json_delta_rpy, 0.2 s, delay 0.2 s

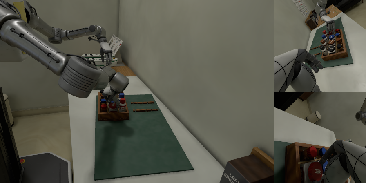R 536 -117 93, 35 24 -91, -55 84 0, 27, tips 13 19 134, 17 74 135, 7 48 68, -11 47 60. L 573 310 211, 0 0 -100, -34 94 0, 60, tips 12 -13 134, 26 -89 136, 7 -89 135, -11 -44 71. Base. Camera 310 -1050 636, 33 84 -43, 94 -34 7

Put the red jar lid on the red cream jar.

{"right": {"position": {"x": 0.0, "y": 0.4, "z": -0.8}, "grip": 0.11}}
